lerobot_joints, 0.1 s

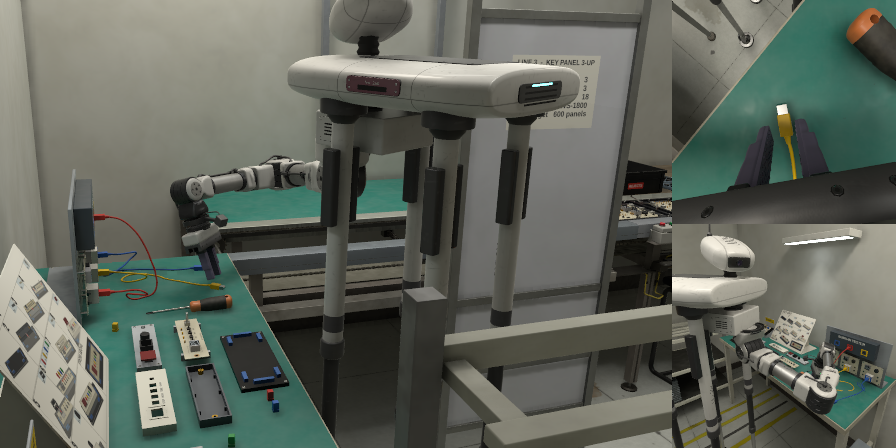R joints 25 80 -93 125 98 -97 -103, 486 214 43, -28 -13 -95, -41 91 0, 25. Torso joints 627. Base. Camera -837 1259 677, 63 -72 -28, -75 -66 3
{"j1.pos": 25.2, "j2.pos": 80.0, "j3.pos": -93.3, "j4.pos": 124.8, "j5.pos": 97.5, "j6.pos": -97.2, "j7.pos": -102.8, "grip.pos": 23, "t1.pos": 627.4, "forward.pos": 0.0, "left.pos": 0.0, "turn_left.pos": 0.0}

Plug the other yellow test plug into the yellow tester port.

{"j1.pos": 25.5, "j2.pos": 78.5, "j3.pos": -95.6, "j4.pos": 124.2, "j5.pos": 94.9, "j6.pos": -96.1, "j7.pos": -102.9, "grip.pos": 23, "t1.pos": 627.4, "forward.pos": 0.1, "left.pos": 0.1, "turn_left.pos": 0.0}
